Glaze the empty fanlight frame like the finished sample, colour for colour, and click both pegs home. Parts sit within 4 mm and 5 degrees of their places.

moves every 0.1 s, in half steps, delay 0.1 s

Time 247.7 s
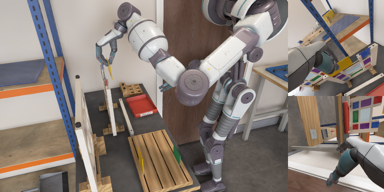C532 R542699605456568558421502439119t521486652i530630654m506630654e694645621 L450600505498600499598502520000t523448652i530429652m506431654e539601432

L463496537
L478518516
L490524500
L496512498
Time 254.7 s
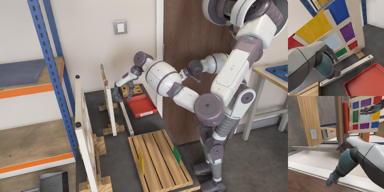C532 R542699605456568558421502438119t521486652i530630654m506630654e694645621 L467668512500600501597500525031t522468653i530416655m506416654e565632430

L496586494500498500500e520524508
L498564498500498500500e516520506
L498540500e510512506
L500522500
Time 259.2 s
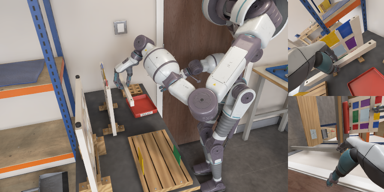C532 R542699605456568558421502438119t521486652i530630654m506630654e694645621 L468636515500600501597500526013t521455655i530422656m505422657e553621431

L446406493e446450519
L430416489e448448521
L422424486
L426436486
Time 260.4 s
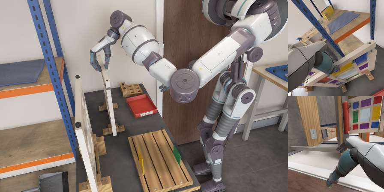C532 R542699605456568558421502438119t521486652i530630654m506630654e694645621 L443612510500600501597499526013t521455655i530422656m505422657e538606438

hold
hold
L502504502496504500500
L504508504494506500500
L504508502
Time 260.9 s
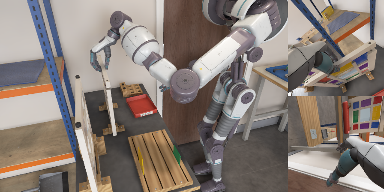C532 R542699605456568558421502438119t521486652i530630654m506630654e694644621 L443612511500600499597500524013t521455655i530422656m505422657e538606438

L502508500
L500506500
L500506500
L500504500
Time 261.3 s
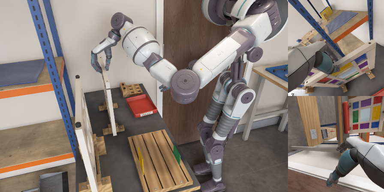C532 R542699605456568558421502438119t521486652i530630654m506630654e694644621 L444614511500600498597500523013t521455655i530422656m505422657e538607438

L500504500
L500504500
L502506500502500500500
hold
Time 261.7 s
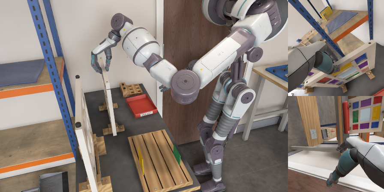C532 R542699605456568558421502438119t521486652i530630654m506630654e694645621 L444615511500600499597500523013t521455655i530422656m505422657e539608438

hold
hold
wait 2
Lt502514500i500495500m500495500
Lt505511499i500492500m500492500
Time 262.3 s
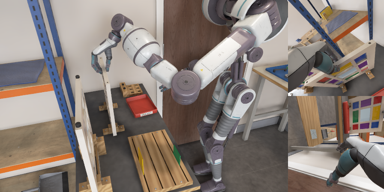C532 R542699605456568558421502438119t521486652i530630654m506630654e694644621 L444615511500600499597500523014t521456655i530421656m505422656e539608438

Lt508510498i500490500m500490500
L500500500t502514499i500494500m500494500
Lt497506500i500501500m500500499
Lt494502500i500503499m501503498
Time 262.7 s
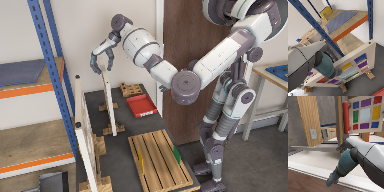C532 R542699605456568558421502438119t521486652i530630654m506630654e694645621 L444615511500600499597500523038t526471653i530413656m505413656e539608438

Lt496497500i500503499
hold
Lt499498500
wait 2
L500492500
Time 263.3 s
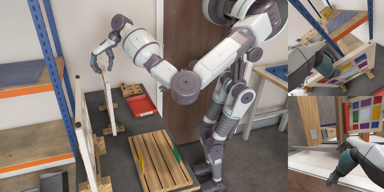C532 R542699605456568558421502438119t521486652i530630654m506630654e694644621 L444615511500600499597500523032t521468653i530416655m506416655e539608438

L500478500
L500460500e488476500
L500450500e484470500
L498456500
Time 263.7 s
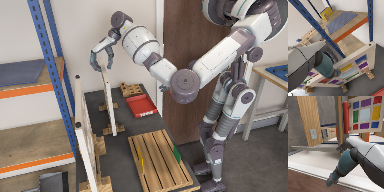C532 R542699605456568558421502438119t521486652i530630654m506630654e694645621 L444609511500600499597500523032t521468653i530416655m506416655e537604438

L500474500
L500486500
hold
L500500500
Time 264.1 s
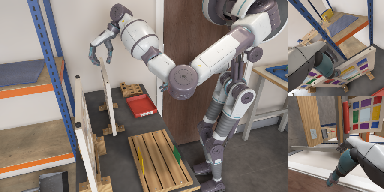C532 R542699605456568558421502438119t521486652i530630654m506630654e694644621 L444604511500600499597500523032t521468653i530416655m506416655e535602438

hold
hold
Lt500505501i499493502m500505497
Lt500518502i497478503m501520483
Lt500534501i494467501m502526464
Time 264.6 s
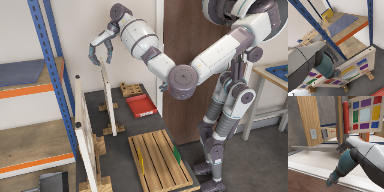C532 R542699605456568558421502438119t521486652i530630654m506630654e694644621 L444604511500600499597500523038t521473654i529408657m506423650e535602438

Lt500539498i493463496m502523450
Lt500529496m502510458
Lm501504479
Lm500501492
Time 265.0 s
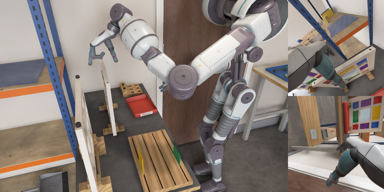C532 R542699605456568558421502438119t521486652i530630654m506630654e694645621 L444604511500600499597500523083t521512652i522372653m508446597e535602438

Lm500500496
Lt500501500
hold
hold
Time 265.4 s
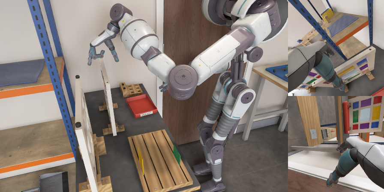C532 R542699605456568558421502438119t521486652i530630654m506630654e694644621 L444604511500600499597500523085t521514652i522371653m508446593e535602438

hold
hold
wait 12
L502484502i499505501
L506472510t500496501i499510502
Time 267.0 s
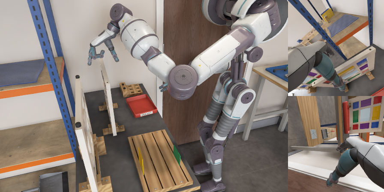C532 R542699605456568558421502438119t521486652i530630654m506630654e694644621 L444603511500600499597500523084t521514652i522372653m508446593e535602439

L521478530t500493501i499513501
L539500551t500490501i500512500
L553516571t500490500i500511500
L558524581t500489500i500510500
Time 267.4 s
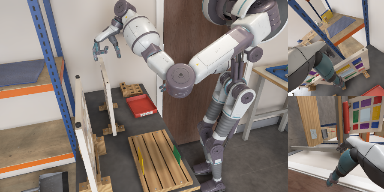C532 R542699605456568558421502438119t521486652i530630654m506630654e694644621 L451602521500600499597500523066t521503653i521388654m508446593e533603443

L556540585t500489500i500511496e493528542
L548552585500500500500t500489500i501511490e497530544
L534564581500500502500t500490498i502510485e501536546
L520574574t501490492i503509485e505540546
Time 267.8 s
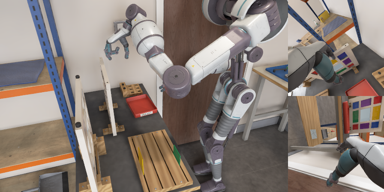C532 R542698605456568558421502438119t521486652i530630654m506630654e694645621 L461612539499600499597501524045t521490653i522403645m508446593e532610453

L509586568500498500500t502489484i502509490e507542544
L501590564500498502500t502490482i502509496e509540542
L499590562t501492487i501509499e511540540
L499592562t501492494i501505500e513540540
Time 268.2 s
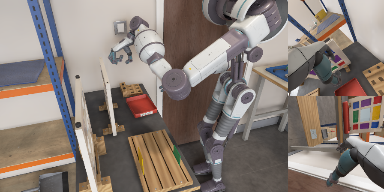C532 R542699605456568558421502438119t521486652i530630654m506630654e694645621 L462634555498600499597502524024t524476634i525416635m508446593e534619463

L499590562502500504500t500491499i500504500e513536542
L499590562t500491500e515536542
L499590560500498504500t500497501e513534546
L499594560t501500499i501505498m500500498e515534548
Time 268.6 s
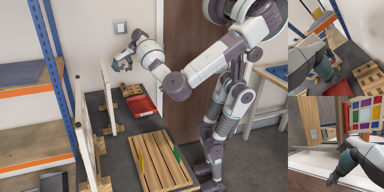C532 R542699605456568558421502438119t521486652i530630654m506630654e694645621 L461651566497600498597503525015t524467634i526418635m508446593e537626472

L497594560t500502500i500500499m500500499e515532546
L497594554502500502500t500498499i500499500m500500501e517530542
L497592540502500504500t500496498i500502499m500499500e519528534
L497586526t501489496i502510496m500500496e520526524
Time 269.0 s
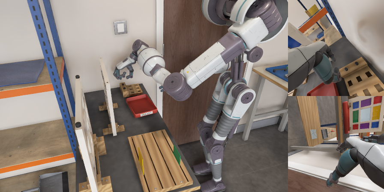C532 R542699605456568558421502438119t521486652i530630654m506630654e694645621 L461671578496600499597504526014t524466633i526419635m508446593e540632482

L498568512t500499501i500499501m500500501
L500548502m500500501
L498524498t499504502
L500512500
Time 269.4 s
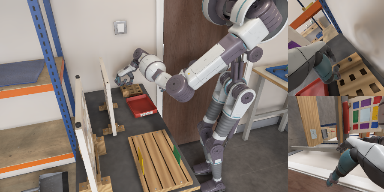C532 R542699605456568558421502438119t521486652i530630654m506630654e694645621 L460682579495600499597505526012t524465633i526419635m508445593e543636484

L500504500
hold
hold
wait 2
L500510500
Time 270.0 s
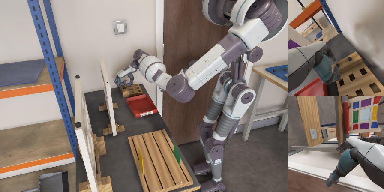C532 R542699605456568558421502438119t521486652i530630654m506630654e694644621 L460683579495600499597505526013t524465633i526419635m508445592e543636484

L498520500498498500500
L498526500
L500522500
L500514500
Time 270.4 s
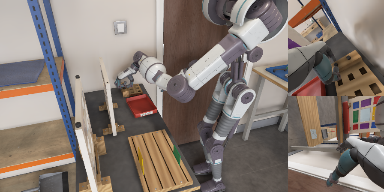C532 R542699605456568558421502438119t521486652i530630654m506630654e694644621 L460687579495600498596505526013t524465633i526419635m508445592e544637485

hold
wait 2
Lt500497500i500503500
Lt500495500i500505500
hold
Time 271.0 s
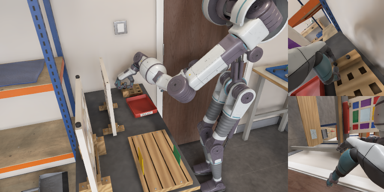C532 R542699605456568558421502438119t521486652i530630654m506630654e694644621 L460688579495600498596505526011t524464633i526420635m508445592e544637486

Li500505500
Li500505500
hold
Lt500498500i500500501
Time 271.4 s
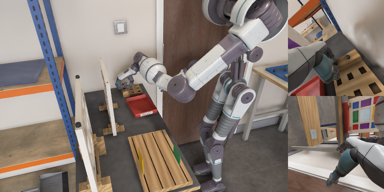C532 R542699605456568558421502438119t521486652i530630654m506630654e694644621 L460688579495600498596505526004t524460633i527426635m508445592e544637486

Lt500500501i500499500
Lt501497499i501504498m500500499
Lt501492497i502510496m500501496
Lt502488494i503513493
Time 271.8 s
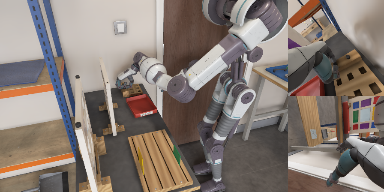C532 R542699605456568558421502438119t521486652i530630654m506630654e694644621 L460688579495600498596505526003t524459633i527426635m508445592e544637485

Lt501489495i502512494m500500496
Lt502488495i502513494m500500496
Lt501488495m500500496
Lm500500496
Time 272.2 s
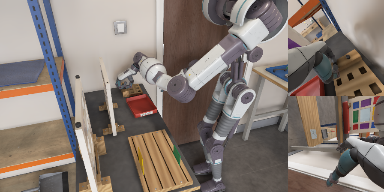C532 R542699605456568558421502438119t521486652i530630654m506630654e694645621 L460688579495600498596505526001t524458632i528428635m509446586e544637485

Lm500500496
hold
Lt502488495m500500496
hold
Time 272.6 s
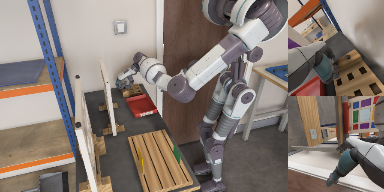C532 R542699605456568558421502438119t521486652i530630654m506630654e694644621 L460688579495600498596505526001t524458632i528428635m509446582e544637485

hold
Lm500498498
hold
hold
L500494500
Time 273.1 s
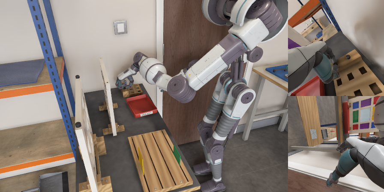C532 R542699605456568558421502438119t521486652i530630654m506630654e694644621 L460688579495600498596505526002t524458632i528428635m509444578e544637485

L500484500
L500474500e490488494
L500470500
L500472500
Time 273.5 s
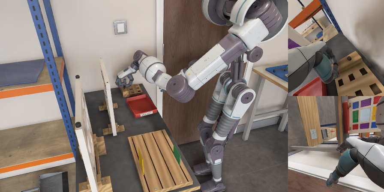C532 R542698605456568558421501438119t521486652i530630654m506630654e694645621 L460683579495600498596506526002t524458633i528428635m509444578e542636485

L500474500
L500472502
L500470500
L500468500
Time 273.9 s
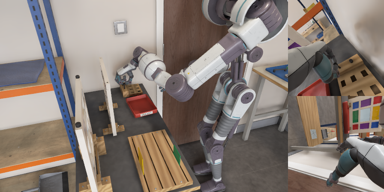C532 R542699605456568558421502438119t521486652i530630654m506630654e694645621 L460677579495600498596505526002t524458633i528428635m509444578e541634484

L498462498e486484496
L494444494e480476494
L490424488e478470492
L486408484e474466489
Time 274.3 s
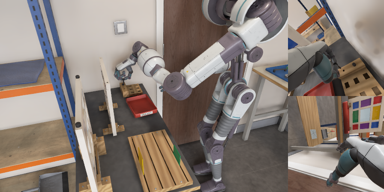C532 R542699605456568558421501438119t521486652i530630654m506630654e694645621 L459665578495600498596506526002t524458633i528428635m509444578e538630483

L482402480e472462489
L480400476e470460487
L479398474e470456487
L477402470e472456485
